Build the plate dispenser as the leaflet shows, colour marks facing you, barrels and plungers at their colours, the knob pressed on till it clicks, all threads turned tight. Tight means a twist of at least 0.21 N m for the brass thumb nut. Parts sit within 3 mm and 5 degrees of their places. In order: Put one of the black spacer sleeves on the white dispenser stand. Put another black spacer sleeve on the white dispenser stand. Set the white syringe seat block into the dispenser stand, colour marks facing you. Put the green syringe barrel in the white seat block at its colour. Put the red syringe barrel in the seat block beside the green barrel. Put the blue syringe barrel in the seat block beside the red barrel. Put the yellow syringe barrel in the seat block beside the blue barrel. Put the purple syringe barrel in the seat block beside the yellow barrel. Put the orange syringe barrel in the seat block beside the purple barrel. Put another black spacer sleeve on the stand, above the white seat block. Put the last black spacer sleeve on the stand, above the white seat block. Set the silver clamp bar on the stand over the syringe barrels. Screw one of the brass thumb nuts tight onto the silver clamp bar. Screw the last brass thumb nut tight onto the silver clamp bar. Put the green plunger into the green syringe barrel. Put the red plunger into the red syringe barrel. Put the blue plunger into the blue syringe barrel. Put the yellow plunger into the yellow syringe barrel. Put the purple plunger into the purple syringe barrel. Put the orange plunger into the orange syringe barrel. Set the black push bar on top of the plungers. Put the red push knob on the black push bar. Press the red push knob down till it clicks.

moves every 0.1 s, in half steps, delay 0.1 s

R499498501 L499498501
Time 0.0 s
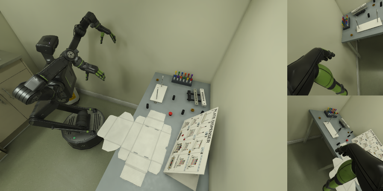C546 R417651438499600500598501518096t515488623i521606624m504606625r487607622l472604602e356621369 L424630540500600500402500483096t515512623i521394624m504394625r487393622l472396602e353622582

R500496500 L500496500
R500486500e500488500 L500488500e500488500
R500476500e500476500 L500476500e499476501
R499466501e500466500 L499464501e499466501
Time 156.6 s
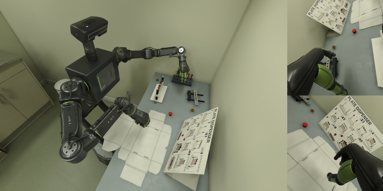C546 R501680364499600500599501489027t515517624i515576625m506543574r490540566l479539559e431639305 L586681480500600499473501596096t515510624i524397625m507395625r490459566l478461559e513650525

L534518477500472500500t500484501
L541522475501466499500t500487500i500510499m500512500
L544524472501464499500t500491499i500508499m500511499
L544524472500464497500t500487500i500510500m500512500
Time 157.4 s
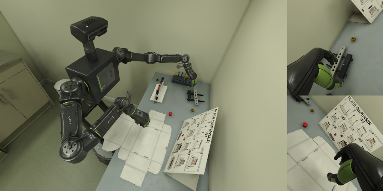C546 R501680364499600500599501489027t515517624i515576625m506543574r490540566l479539559e431639305 L605692469499600499430500572046t515485624i524423625m506423625r490459566l478461559e520655512

L544524472501464499500t500497500
L544522472501462499500t500501500i500501500m500501500
L543526474501464499500t500495500i500503500m500503500r500500499l501500499
L541530475500464497500t500498500i500501500m500501500r500500501l501500500
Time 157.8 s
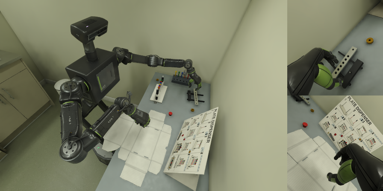C546 R501680364499600500599501489027t515517624i515576625m506543574r490540566l479539559e431639305 L617699462499600499411500547040t515482624i524426625m506426625r490459565l479461559e524655501

L537534477500464497500t500496500i500502500m500502500r500501500
L530540481501464499500t499500500i500499500m500499500r500500501
L519538488501470499500
L510532492501476499500t500501500
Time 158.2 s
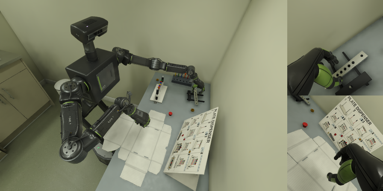C546 R501680364499600500599501489027t515517624i515576625m506543574r490540566l479539559e431639305 L623708459500600499403500523039t515481624i524426625m506426625r490460566l479461559e527655489

L501518499501486499500
hold
L496498502
hold
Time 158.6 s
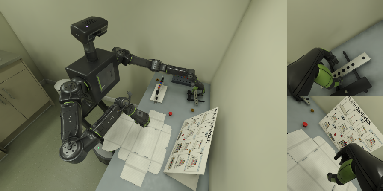C546 R501680364499600500599501489027t515517624i515576625m506543574r490540566l479539559e431639305 L623710459500600500402500520040t515481624i524426625m506426625r490460566l479461559e527656487

L497498500
L497506500
L496516499
L494526500
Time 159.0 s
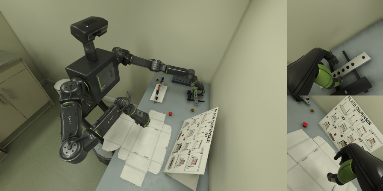C546 R501680364499600500599501489027t515517624i515576625m506543574r490540566l479539559e431639305 L623713459500600500402500520040t515481624i524426625m506426625r490460566l479461559e527657486

L497528500t500495500i500505500m500505500
L497520500
L497510500t500495500i500505500m500505500
Lt500495500i500505500m500505500
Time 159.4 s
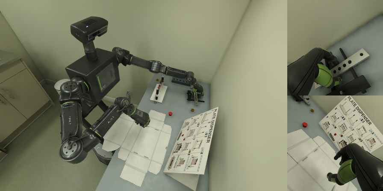C546 R501680364499600500599501489027t515517624i515576625m506543574r490540566l479539559e431639305 L623718459500600500402500520030t515476624i524431625m506431625r490460566l479461559e527657484

L496498499t500496500i500505500m500505500
Lt500496500i500505500m500505500
Lt500499500i500501500m500501500
Lt500493498i499503499m500502499r500500499
L497494500t501486496i499506498m500505497r500500497l500500497
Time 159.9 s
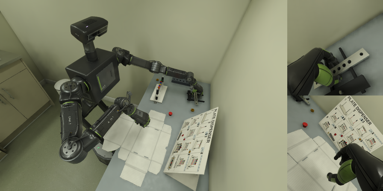C546 R501680364499600500599501489027t515517624i515576625m506543574r490540566l479539559e431639305 L623718459500600500402500520025t515475625i524434626m506434626r490459566l479461559e527657484

L494480500t502482495i499508498m499508497
L492462500r500500497
L475442507500502500500i499509497m499508497r500500497l501500498
L457428512500504500500l501499498e483504579
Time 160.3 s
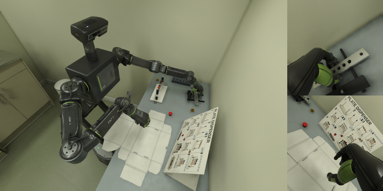C546 R501680364499600500599501489027t515517624i515576625m506543574r490540566l479539559e431639305 L621711459500600500402500520023t515472624i524434626m506434625r490460562l479460556e525658491

L439424517500504500500t501484495m500508497r500500497l501499498e478498590
L424426518499506501500t501483495r500500497l500500498
L413436516499506501500
L406448515499504501500r500499497l500500498
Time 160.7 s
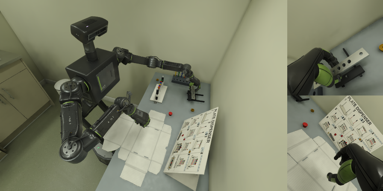C546 R501680364499600500599501489027t515517624i515576625m506543574r490540566l479539559e431639305 L608697463501600500403501523023t515473624i524435625m506435625r490460559l479460554e518658511

L400460515499504501500
L396468517499506501500
L395470515500506503500r499499499l500499499
L396472514500506503500
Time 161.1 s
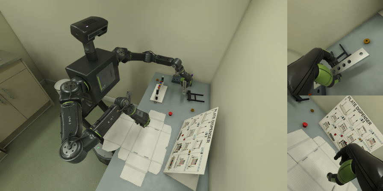C546 R501680364499600500599501489027t515517624i515576625m506543574r490540566l479539559e431639305 L587689466501600499404501527023t515473624i524435625m506435625r491459557l479460552e508653529

L396472514499506501500
L395470515r500499499l500499499
L395470515499504501500
L396472517500506503500
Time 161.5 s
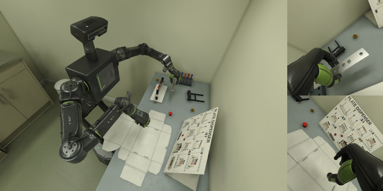C546 R501680364499600500599501489027t515517624i515576625m506543574r490540566l479539559e431639305 L564683469501600499405501530023t515473624i524435625m506435625r490458556l478458551e497637543

L402476514500506503500
L411482512e453380517
L434496508499504501500e462424509
L459506506e476464505
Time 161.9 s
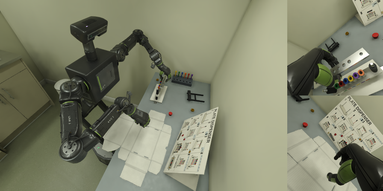C546 R501680364499600500599501489027t515517624i515576625m506543574r490540566l479539559e431639305 L544680472500600500406501534023t515473624i524435625m506435625r490458556l478458551e487613548

L480506504e492482500
hold
hold
hold
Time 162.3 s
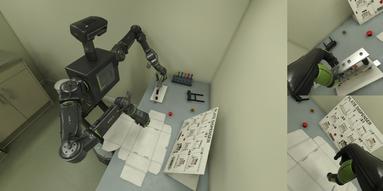C546 R501680364499600500599501489027t515517624i515576625m506543574r490540566l479539559e431639305 L541681472500600499406500535023t515473624i524435625m506435625r490458556l478458551e486611548

hold
hold
L500498500503500500500
L501502499
L500504497
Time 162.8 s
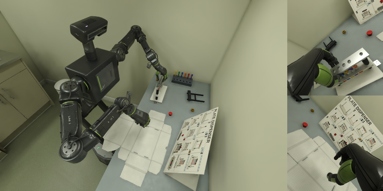C546 R501680364499600500599501489027t515517624i515576625m506543574r490540566l479539559e431639305 L541682472500600500406500535023t515473624i524435625m506435625r490458556l478458551e486612548

L499506499
L497508500
L497506500
L496502499
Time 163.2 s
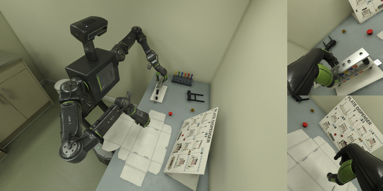C546 R501680364499600500599501489027t515517624i515576625m506543574r490540566l479539559e431639305 L541684472500600500406500535023t515473624i524435625m506435625r490458556l478458551e487613548

L496500499
hold
hold
L497510500
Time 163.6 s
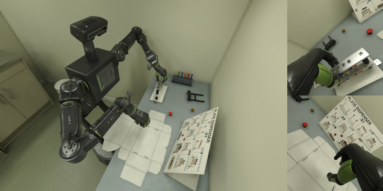C546 R501680364499600500599501489027t515517624i515576625m506543574r490540566l479539559e431639305 L541684472500600500406500535023t515473624i524435625m506435625r490458556l478458551e487614548

L497522500
L497520500
L497514500
L499508499
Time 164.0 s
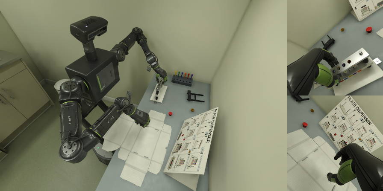C546 R501680364499600500599501489027t515517624i515576625m506543574r490540566l479539559e431639305 L541689472500600500406500535023t515473624i524435625m506435625r490458556l478458551e488616548

L499502499
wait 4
Lt501484495i499508498r500499500
Lt500492498i500504499m500504499
Lt500501500i500499500m500499500r500501500
L497496500t500502500i500498500m500498500r500501500
L497492500t500504500i500496500m500496500
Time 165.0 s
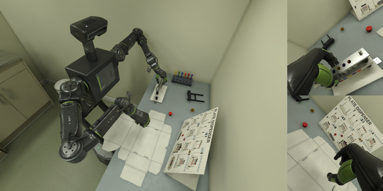C546 R501680364499600500599501489027t515517624i515576625m506543574r490540566l479539559e431639305 L541690472500600500406500535025t515474624i524434625m506434625r490458556l478458551e488616548

L496478499t500507500i500492500m500492500r500501502l500501502
L500462497t500503500i500497500m500496500r500501504l500502504
L508452491500504500500i500498500m500497500l500501503
L520454481500510500500r500501506l501501505
